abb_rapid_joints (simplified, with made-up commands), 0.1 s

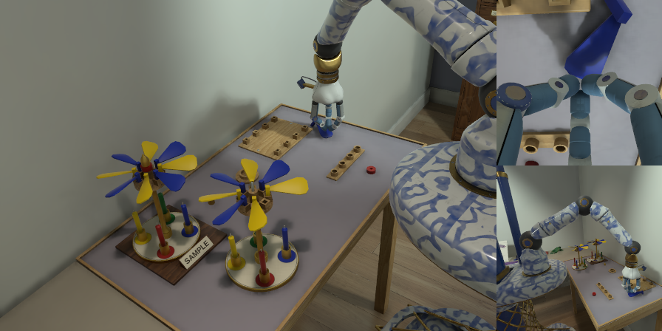R joints 6 57 -14 86 19 40 86, 566 -142 38, -1 0 -100, -42 -91 0, 3, tips 0 -9 145, 8 6 146, -8 6 146. Torso joints 561. Base. Camera -152 776 761, 62 -52 -59, -69 -71 -10
MoveAbsJ [6.1,56.7,-14.5,86.1,19.2,40.1,85.6], v10, fine, tool0;
g_MoveTo 3.3;
Set_thumb [0.0,-8.5,145.1];
Set_index [8.2,6.1,146.2];
Set_middle [-8.3,5.9,146.1];
Set_torso [561.5];
Set_base [0.0,0.0,0.0];

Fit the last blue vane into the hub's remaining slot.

MoveAbsJ [5.5,53.8,-15.3,86.8,18.7,42.4,86.0], v150, fine, tool0;
g_MoveTo 23.7;
Set_thumb [0.0,-19.9,146.5];
Set_index [16.8,11.2,147.6];
Set_middle [-16.3,10.9,147.1];
Set_base [0.1,-0.1,0.0];
